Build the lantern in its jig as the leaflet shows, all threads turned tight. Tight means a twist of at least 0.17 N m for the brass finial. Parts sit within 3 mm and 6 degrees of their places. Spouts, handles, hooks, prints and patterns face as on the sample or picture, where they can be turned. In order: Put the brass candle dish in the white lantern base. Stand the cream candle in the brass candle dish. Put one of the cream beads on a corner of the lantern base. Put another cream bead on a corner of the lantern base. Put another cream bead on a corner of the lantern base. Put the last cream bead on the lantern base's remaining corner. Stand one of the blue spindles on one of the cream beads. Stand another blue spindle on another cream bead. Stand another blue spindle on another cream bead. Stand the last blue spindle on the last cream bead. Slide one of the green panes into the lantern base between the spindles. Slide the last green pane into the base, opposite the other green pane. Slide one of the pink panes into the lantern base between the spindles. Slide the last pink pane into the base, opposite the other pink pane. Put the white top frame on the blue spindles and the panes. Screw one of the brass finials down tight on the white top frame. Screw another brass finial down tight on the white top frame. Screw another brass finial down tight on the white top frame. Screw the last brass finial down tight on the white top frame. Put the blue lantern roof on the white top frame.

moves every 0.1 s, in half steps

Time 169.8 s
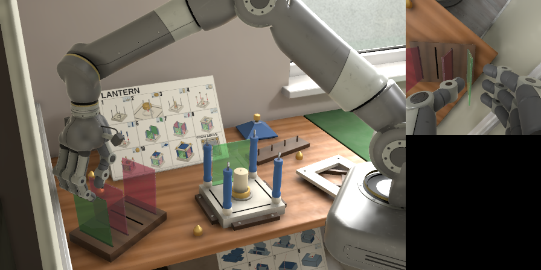C526 R433649493496600494444493418031t500472676i530526678m500526678r470526678e527544489

R501516504m500495500r500496500
R501528504t500505500i500495500m500495500
R501534504500502500500t500504500i500495500m500495500r500496500
R502530502t500504500i500495500m500495500r500496500
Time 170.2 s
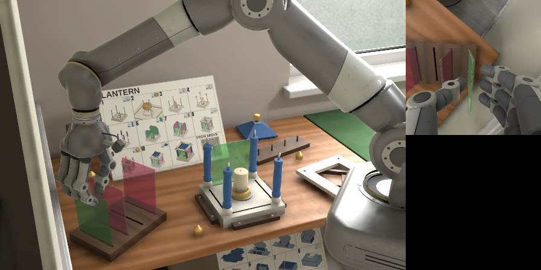C526 R433654494496600494444493418022t500476676i530521678m500521678r470522678e526546490

R502520502t500504500i500495500m500495500r500496500
R500510502t500504500i500495500m500495500r500496500
Rt500504500i500495500m500495500r500496500
Rt500504500i500495500m500495500r500496500
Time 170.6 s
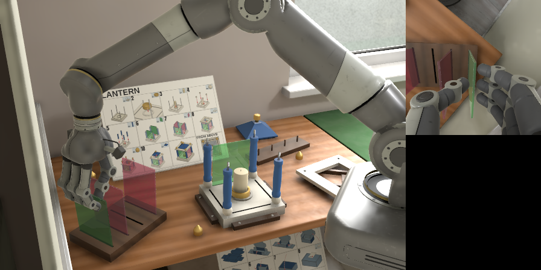C526 R433657494496600494443493418012t500480676i530516678m500516678r470518678e525547491

Rt500504500i500495500m500495500r500496500
Rt500504500i500495500m500495500r500496500
Rt500504500i500495500m500495500r500496500
Rt500504500i500496500m500496500r500496500
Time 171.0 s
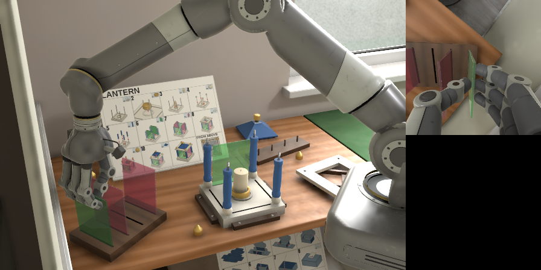C526 R433657494496600494443493418002t500485676i530510678m500510678r470513678e525547491

Rt500499500i500500499m500499500r500496500
Rr500496501
Rt500504499i500497499m500497499r500499500
Rt500512495i500493498m500493497r500497498
Rt500519492i500490497m500490496r500494496
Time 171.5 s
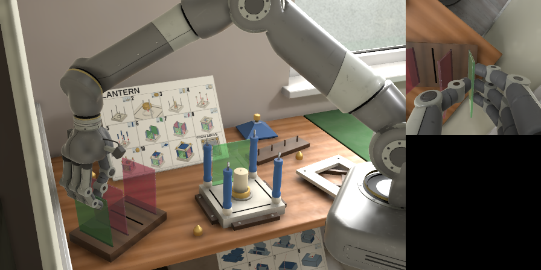C526 R433657494496600494443493418000t500486676i530508678m500508678r470509678e525547491

R500498500t500520491i500489496m500489495r500492496
R500486500
R500472498t500518491
R500458498
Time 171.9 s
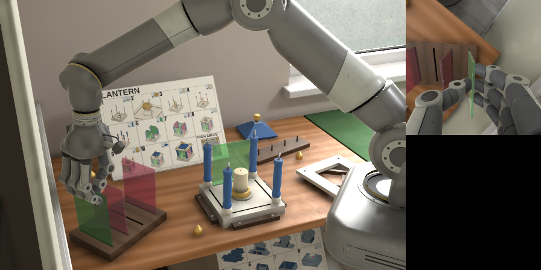C526 R433653494496600494443493418000t500487675i530508678m500508678r470509677e526546490

R500444500
R502422502
R507406503500504500500
R513398504500508500500
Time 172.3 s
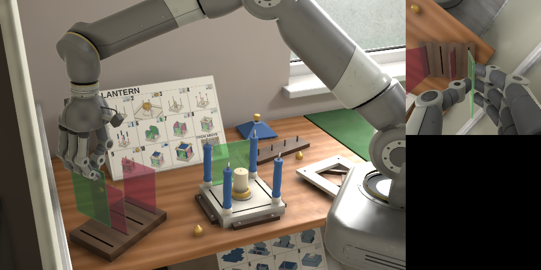C526 R434636494495600494441493419000t500487675i530508678m500508678r470509677e531540488

R520396506500512498500
R526396509500518498500
R535400512500522500500
R546404516500528500500
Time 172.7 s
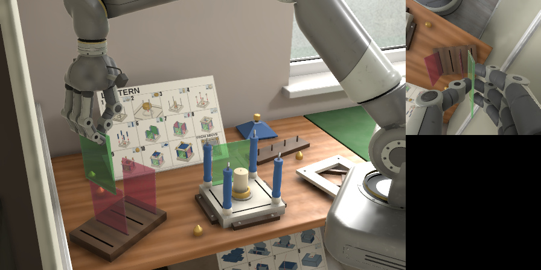C526 R439616496494600495432492427000t500487675i530508678m500508678r470509677e540531485

R554410518500534498500
R563420522500542498500
R570430525500546498500
R574442526500548500500
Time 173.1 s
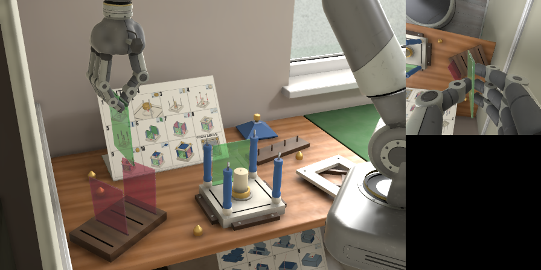C526 R455596501493600497411492454000t500487675i530508678m500508678r470509677e553522481

R576454526500550500500
R578466525500550498500t500517492i500489495
R577474528500550498500
R576482526500550500500
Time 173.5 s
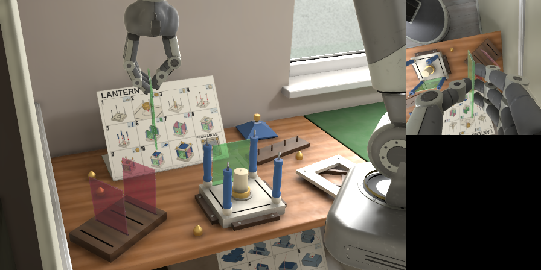C526 R472589507491600500401491491000t500487675i530507678m500508678r470509677e569515476

R576488526500550500500
R576494526500550498500
R577500528500550498500
R576504526500550500500
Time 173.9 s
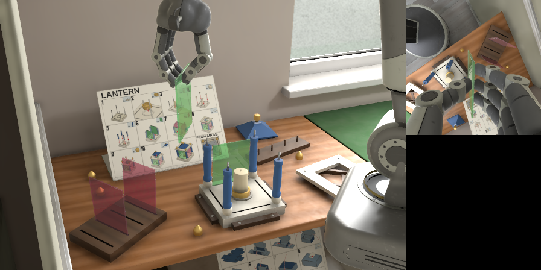C526 R486588512491600502403491525000t500487675i530507678m500508678r470509677e582511470

R576508526500550500500
R576514526500550500500
R574518526500550498500
R574522526500550498500
